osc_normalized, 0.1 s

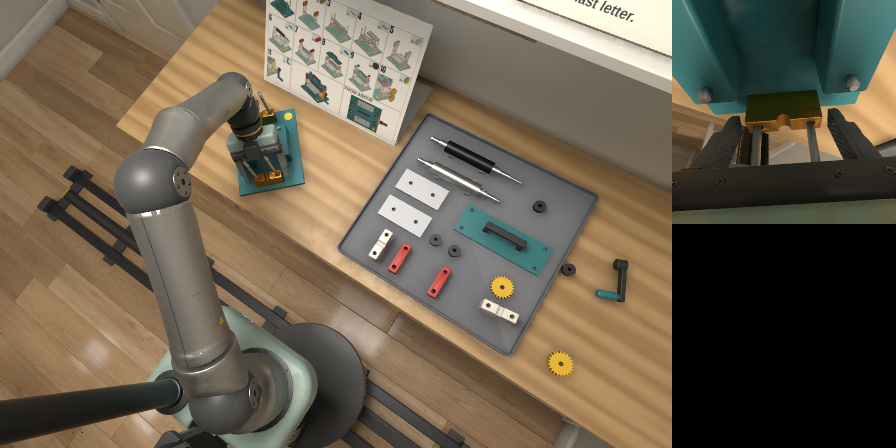R 449 269 50, -35 -32 -88, 67 -74 0, 86. Base. Camera 267 -207 958, 17 27 -95, 54 -83 -14

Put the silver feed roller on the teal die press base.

[0.001, 0.000, 0.124, 0.000, 0.000, 0.000, -0.56, 0.000, 0.000, 0.000]
